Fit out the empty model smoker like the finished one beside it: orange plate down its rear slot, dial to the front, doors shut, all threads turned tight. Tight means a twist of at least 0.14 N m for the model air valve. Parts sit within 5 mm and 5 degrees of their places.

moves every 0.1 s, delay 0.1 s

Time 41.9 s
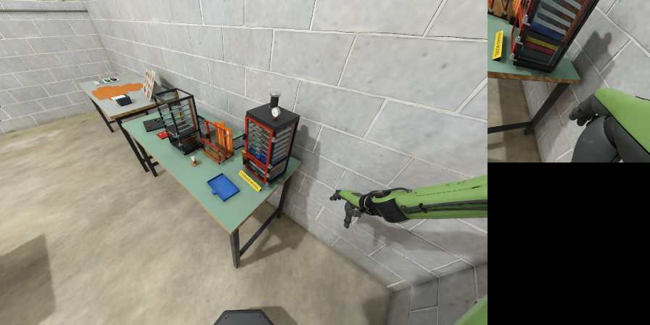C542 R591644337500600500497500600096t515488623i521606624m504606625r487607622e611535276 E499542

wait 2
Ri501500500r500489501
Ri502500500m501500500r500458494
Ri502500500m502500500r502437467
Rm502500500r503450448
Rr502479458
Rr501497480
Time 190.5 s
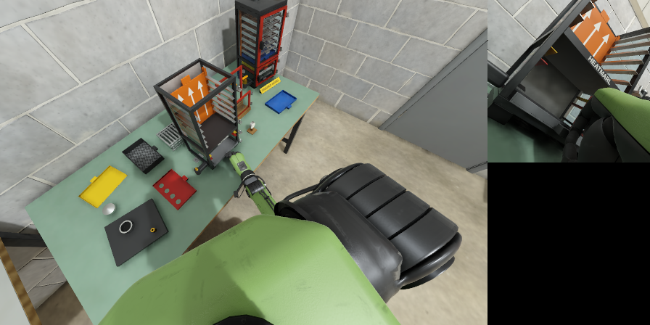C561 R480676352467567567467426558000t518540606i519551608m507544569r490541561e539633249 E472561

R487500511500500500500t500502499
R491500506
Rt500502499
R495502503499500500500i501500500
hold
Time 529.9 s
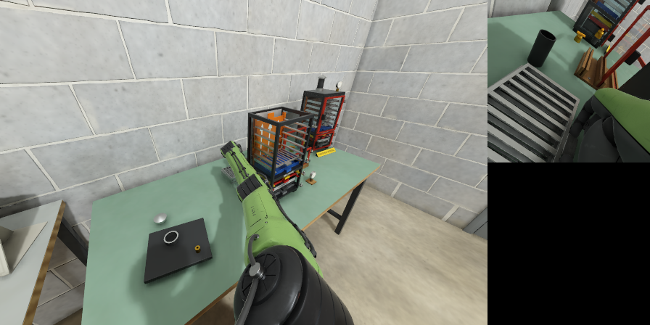C531 R500632434500600501582500557015t517526607i517566608m507544567r490541559e505587348 E435531

Rm500500497r500501498
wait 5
Rm500501499r500497501
hold
Rr500497501
Rr500498501
hold
hold
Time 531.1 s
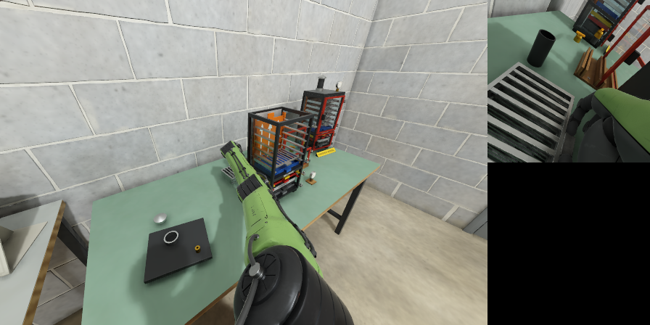C531 R500632434500600501582500557014t518526607i522566608m507545563r490538558e505587348 E435531

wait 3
Rt500509496i499491496
Rt501500500i500499500
Rt500498500i500501500
Rt500496501i501503500
Rt500495501i501504500
Rt499493500i499509499m500499503r500500502
Rt497492500i497510500m500499506r500501504
Rt498495499i496506499r500501505
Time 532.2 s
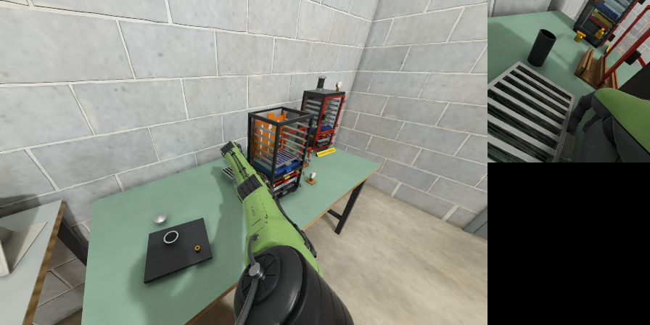C531 R500633434500600501582500557025t518519608i522573608m507544564r490538559e505587348 E435531

Rt499499499m500500506r500501504
Ri497500499m500500506r500502504
Ri497500500
hold
Rm500500501
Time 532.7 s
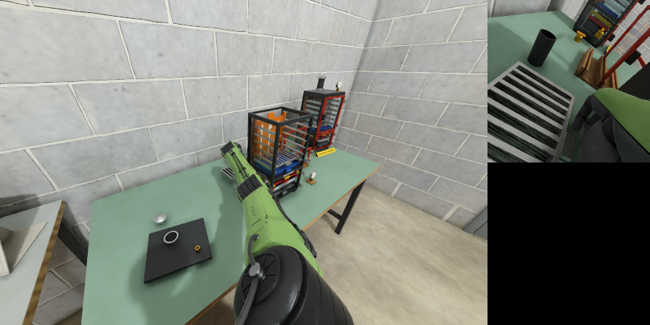C531 R500632434500600501582500557030t516516607i517577608m507544573r490540566e505587348 E435531

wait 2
R500492500
R500484499
R501478499
R501477498
R501479498499500500500
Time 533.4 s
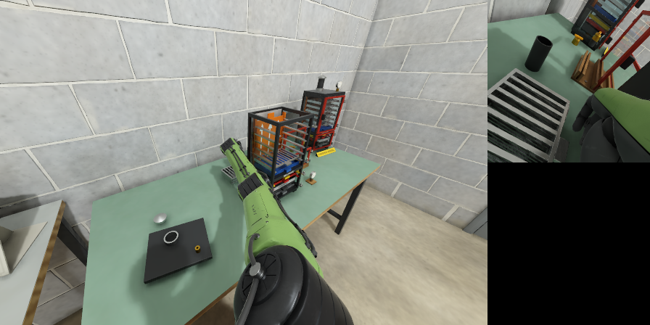C531 R500627434500600501582499557029t516516607i516577608m507544574r490540566e506586349 E435531

R501484498
R500491499
R500496499
hold
hold
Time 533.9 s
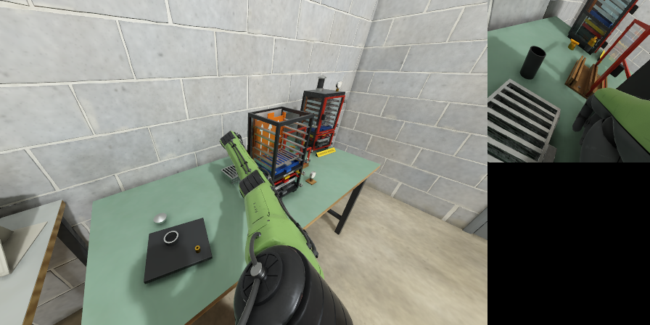C531 R500620433500600500582500557029t516516607i516577608m507544574r490540566e507583349 E435531

R499500501499497499500
R498502502498493498500
R497508502498493498500
R497514502499496499500
R498518502
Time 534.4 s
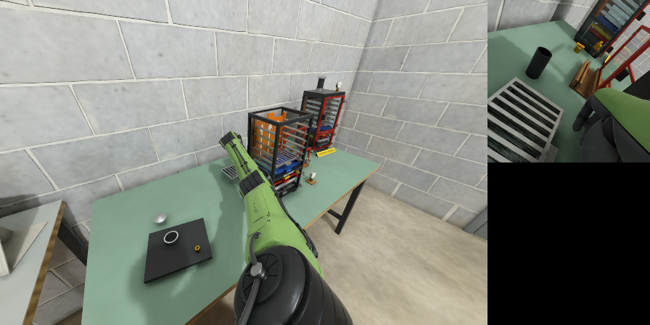C531 R500622433502600498578500562029t516516607i516577608m507544574r490540566e506584349 E435531

R499520502
R499520501
R499519501501500500500
R499512501
hold
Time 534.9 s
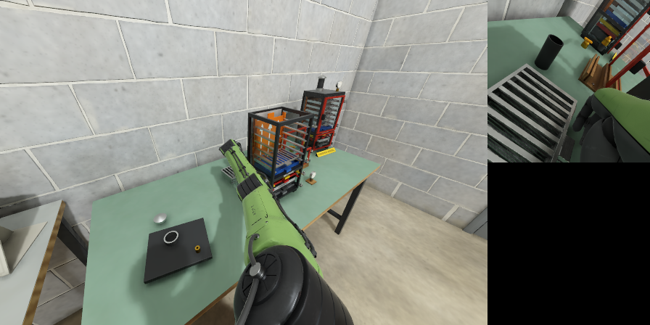C531 R499631434502600498577500563029t516516607i516577608m507544574r490540566e505586348 E435531

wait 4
R500499500
hold
hold
hold
Rt501505500i501495500
hold
Ri501495500
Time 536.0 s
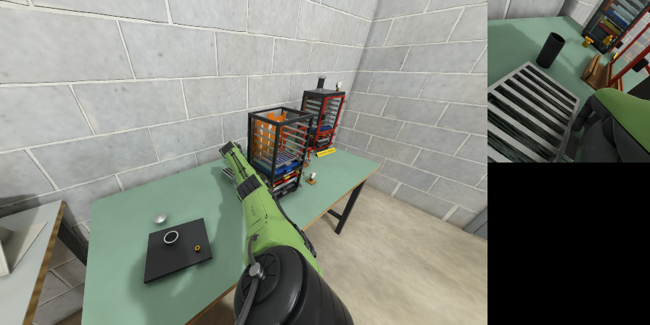C531 R499633434502600499577499563028t516517607i516576608m507544574r490540566e505587348 E435531

Rt500503500i500495500
Ri500495500
Rt500502500i500495500
Rt501502500i501495500
Rt501504500i500500499
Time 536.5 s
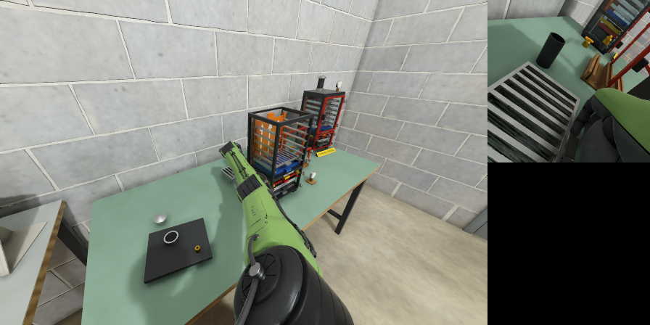C531 R499633434502600499577499563018t516523607i517568608m507544574r490540566e505587348 E435531

Rt501502500i500501500
Rt500505498i501494498m500500499r500500499
Rt500510495i502486494m500500497r500500497
Rt501515493i503482491
Ri503484492m500500497r500500497
Rt501517493i503482491m500500497r500500497
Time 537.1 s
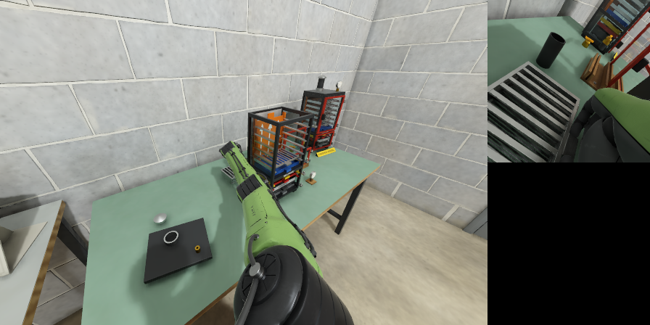C531 R499633434502600499577499563015t517525606i517566607m507544571r490540564e505587348 E435531

Rm500500497
Rm500500497r500500497
hold
Rm500500498r500497498
hold
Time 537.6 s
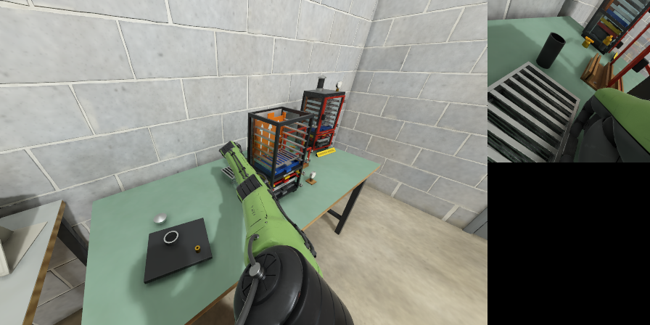C531 R499632434502600499577499563015t517526607i517566608m507544567r490541559e505587348 E435531

hold
hold
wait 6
R499492501500500501500
R497483503501500501500
R497476504502500502500
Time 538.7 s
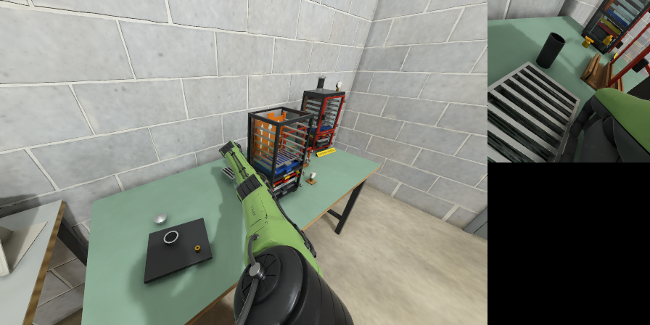C531 R499632434501600499577500563015t517526607i517566608m507544566r490538558e505586348 E435531

R497476503502500502500
R496476504503500502500
R495476505504500503500
R493474508506500504500
R492472510507500506500
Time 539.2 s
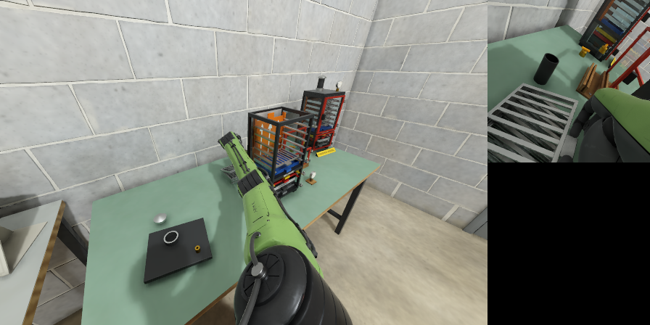C531 R497620437497600503577500564015t517525607i517566608m507544566r490538558e505583350 E435531

R491471511508500506500
R491471510508500506500
R492470509507500506500
R494468507507500506500
R496471505506500505500
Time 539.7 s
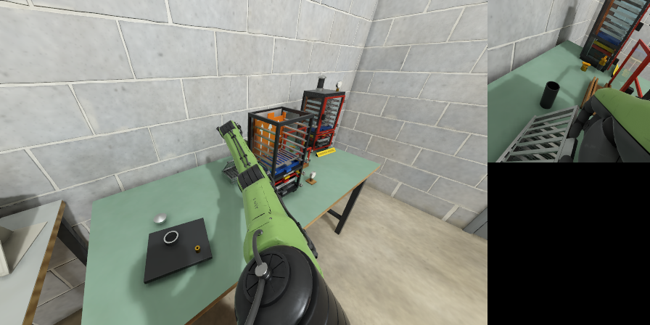C531 R492606442487598516577500564015t517525607i517566608m507544566r490538558e505578351 E435531

R498476502504500503500
R499486501502500502500
hold
hold
hold
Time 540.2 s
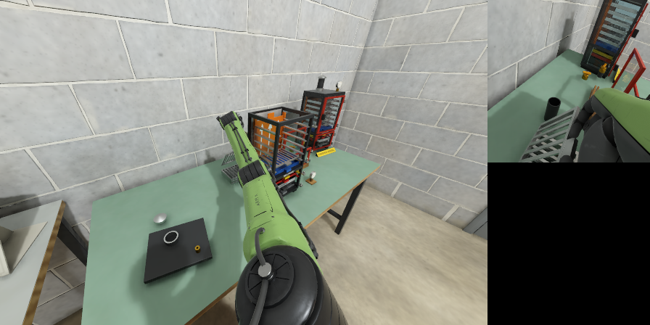C531 R491596444482596522577500564015t517525607i518566608m507544566r490538558e505575351 E435531

hold
R489495497500497501500
R478490494499494502500
R465484491498490504500
R458479489498488505500
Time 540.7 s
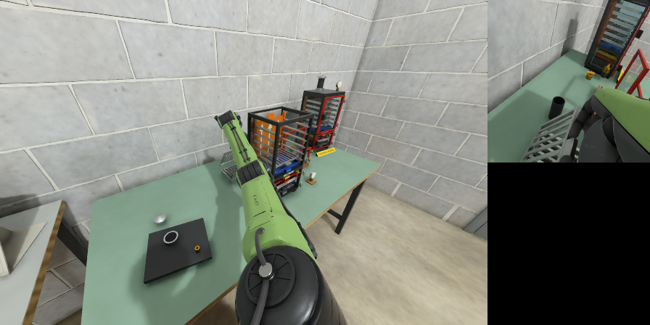C531 R487595443480596520575502566015t517525607i518566608m507544566r490538558e503575351 E435531

R454474486498487505500
R454471484499486505500
R456469484499486505500
R459467483500486504500
R461465482500486504500
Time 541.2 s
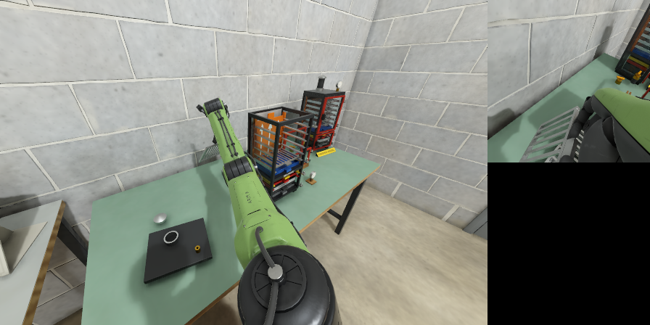C531 R465582435469594511557509581015t517525607i518566608m507544566r490538558e493571350 E435531

R462463481501486504500
R464462480501486504500
R466460479502487504500
R469459478502487504500
R471458476503486503500
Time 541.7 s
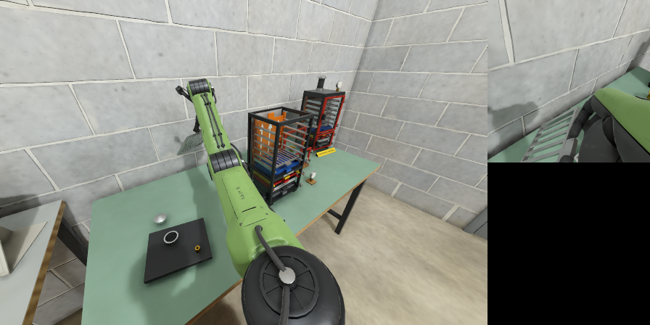C531 R446564425461592504535511593015t517525607i518566608m507544566r490538558e482563348 E435531

R473456475504486503500
R475455474504487503500
R477455474504487503500
R480455473505487503500
R482454472506487503500
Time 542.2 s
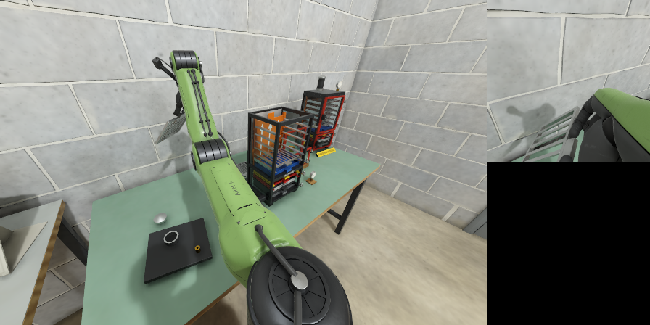C531 R432542412456590500512506599015t517525607i518566608m507544566r490538558e474553344 E435531

R484454470506487502500
R487454469506487502500
R490453468507488502500
R492453467507488502500
R493454466508488502500
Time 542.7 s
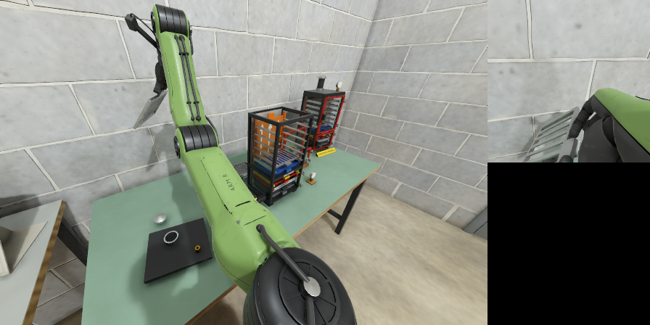C531 R425519397453588499489495599015t517526607i518566608m507544566r490538558e468541339 E435531

R495455467508488502500
R498459468508489502500
R500467473506492501500
R500476480505494501500
R500487490
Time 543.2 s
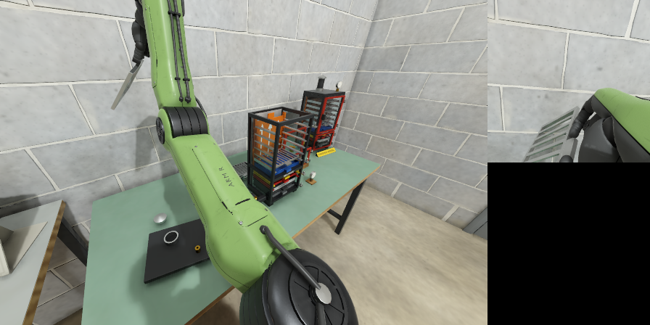C531 R423498381450587502471481594014t517526607i518566608m507544566r490538558e464529333 E435531

hold
R500498500
hold
hold
B500500496
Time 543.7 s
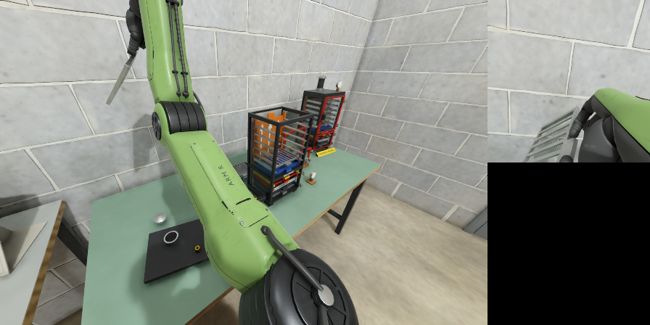C531 R423495379450586502468479593014t517526607i518566608m507544566r490538558e464527331 E435531

B500500489
B500500480
B500500472
R501499500 B500500463
R501499500 B500500455
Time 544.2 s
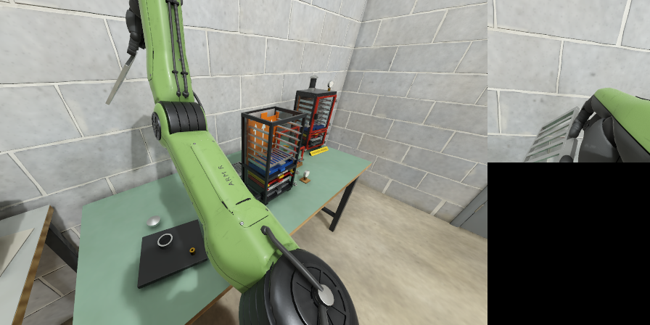C531 R423495379450587502468479593014t517526607i518566608m507544566r490538558e464527332 E435531

B500500448
R502499500 B500500442
B500500436
R501499500 B500500430
B500500425
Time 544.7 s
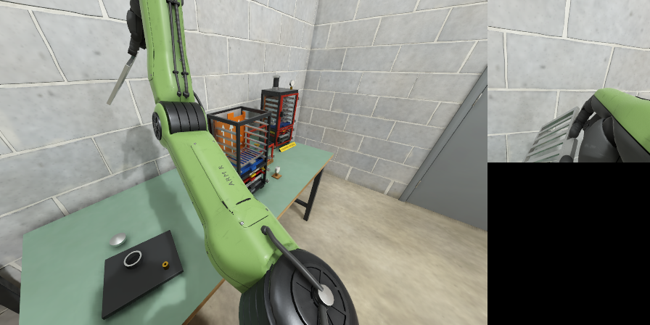C531 R423495379450587503469479593014t517526607i518566608m507544566r490538558e464527332 E435531

R501499500 B500500421
B500500418
B500500415
B500500413
B500500411
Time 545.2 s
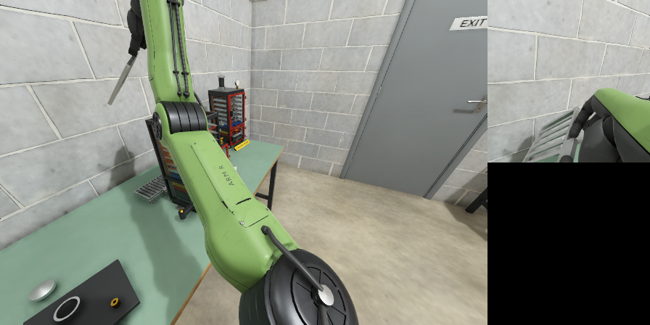C531 R423495379450587502469479593014t517526607i518566608m507544566r490538558e464527332 E435531

B500500411
R501499499 B500500411
B500500413
B500500415
B500500419
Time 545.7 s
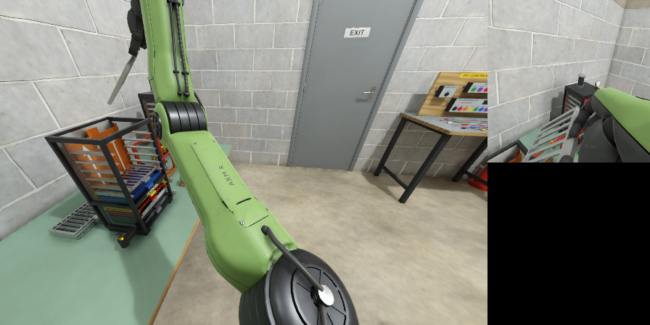C531 R424495379450587502469479593014t517526607i518566608m507544566r490538558e464527332 E435531

B500500422
R499499499 B500500427
B500500432
B500500438
B500500444
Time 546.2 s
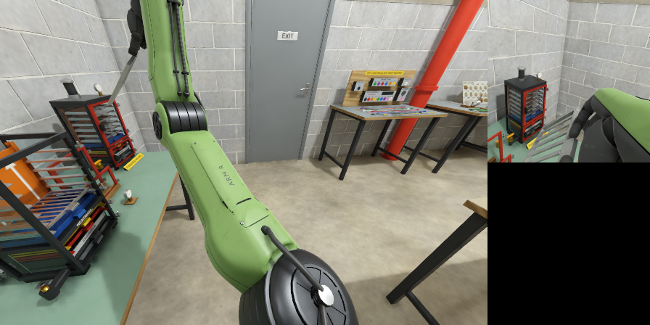C531 R423495379450587502469479593014t517526607i518566608m507544566r490538558e464527332 E435531

B500500451
R499499499 B500500459
B500500467
B500500475
R499500498 B500500483
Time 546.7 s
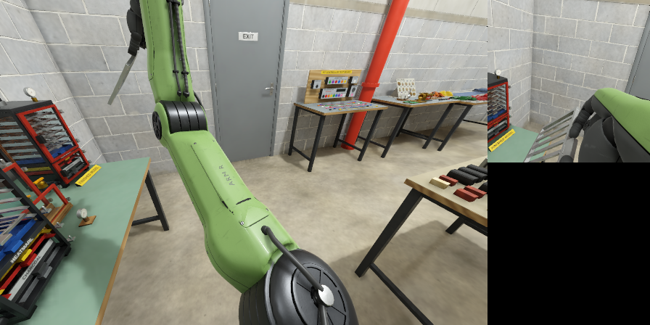C531 R423495379450586502468479593014t517526607i518566608m507544566r490538558e464527332 E435531

R498500498 B500500492
hold
hold
hold
hold
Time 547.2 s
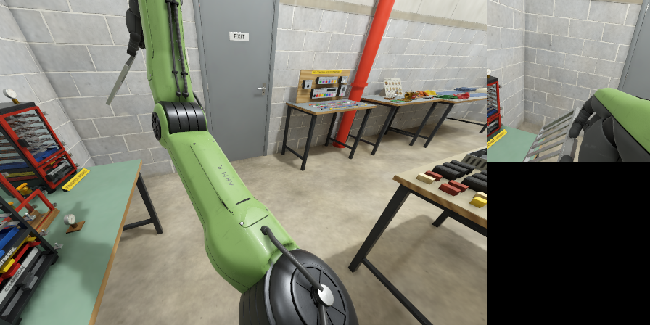C531 R423495379450587502468479593014t517526607i518566608m507544566r490538558e464527332 E435531

hold
B495500499
B484500499
B469500498
B456500496
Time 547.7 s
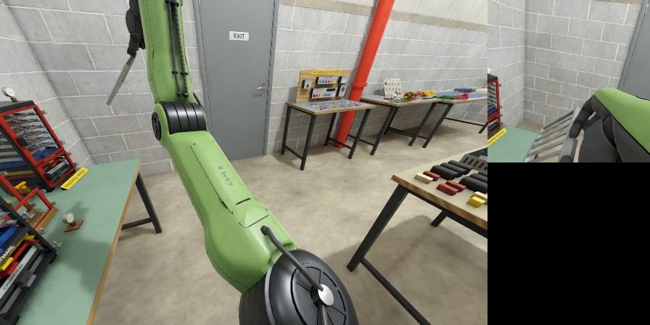C531 R423496379450587502468479593014t517526607i518566608m507544566r490538558e464527332 E435531

B445500495
B438500495
B435500495
B437500494
B442500495
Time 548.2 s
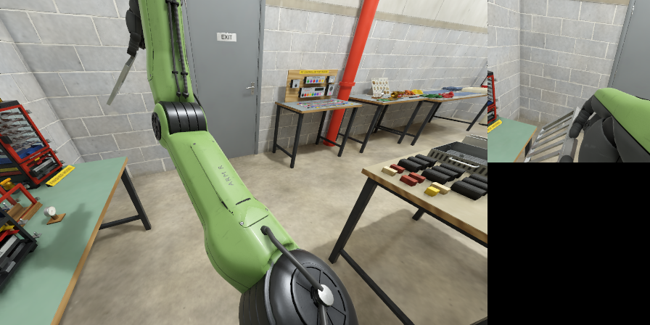C531 R423495379450586502468479593014t517526607i518566608m507544566r490538558e461527333 E435531

B452500496
B464500497
B479500498
B492500501
B499500511
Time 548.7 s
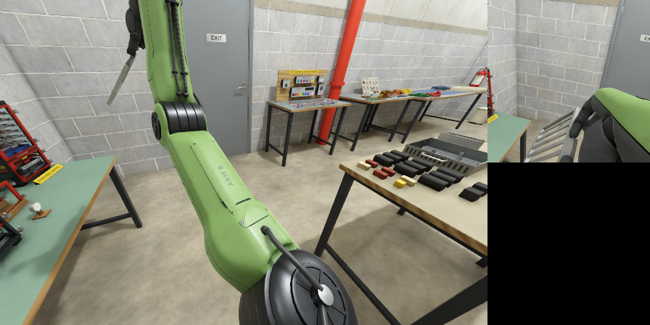C531 R423495378450586503469479593014t517526607i518566608m507544566r490538558e463527332 E435531

B501500526
R498500499 B500500543
R499499497 B500500556
R498499498 B500500566
R498499499 B500500573
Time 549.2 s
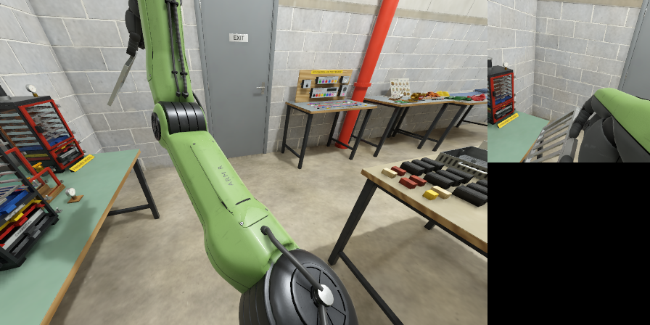C531 R422495378450586502468479593014t517526607i518566608m507544566r490538558e466527333 E435531

R499499499 B500500577
R499499498500500500500 B500500578
R500499498 B500500575
B500500570
R501499500 B500500560
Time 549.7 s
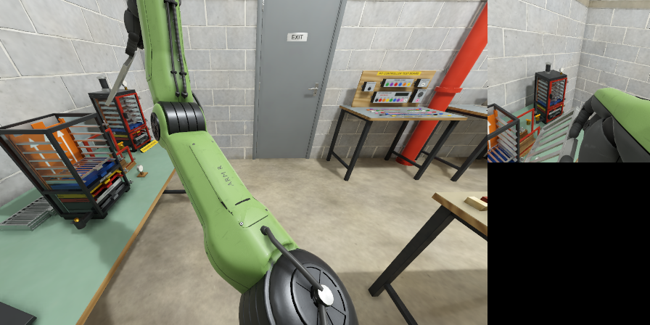C531 R422495378450587502468479593014t517526607i518566608m507544566r490538558e466527332 E435531

B500500548
R502499500 B500500534
B500500519
R502499501
R502498501
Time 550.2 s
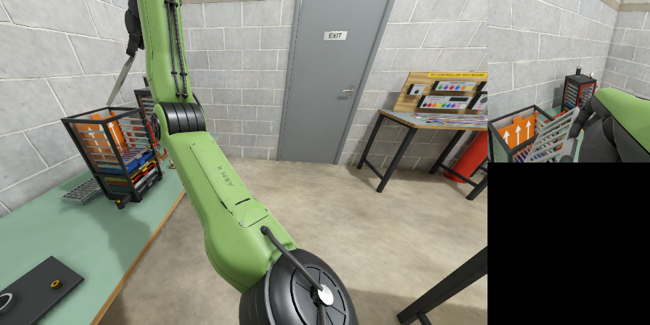C531 R422495378450587502468479593014t517526607i518566608m507544566r490538558e464528332 E435531

hold
hold
hold
R496509506499502500500
R491520513497504500500
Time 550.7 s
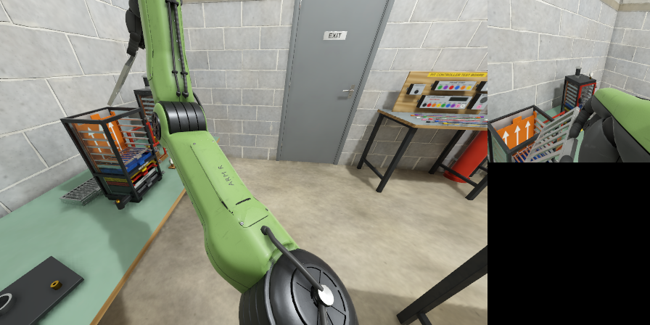C531 R423495379450586502469479593014t517526607i518566608m507544566r490538558e464527332 E435531

R486534520495507499500
R484542524494508499500
R484547526494510499500
R486548526494510500500
R488549525495510499500
